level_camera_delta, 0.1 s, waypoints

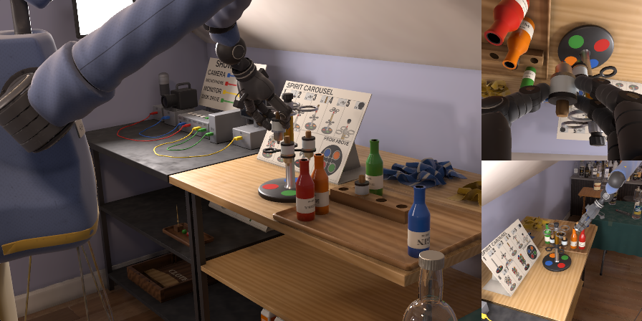R 77 407 1800, 43 81 39, -67 -1 74, 32, tips 0 -27 176, 15 27 178, -15 28 178. Base. Camera 663, -2 27 96, 100 6 0

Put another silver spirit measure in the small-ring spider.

R466511548499501501485t500509497i500493498m500493498 B500500500
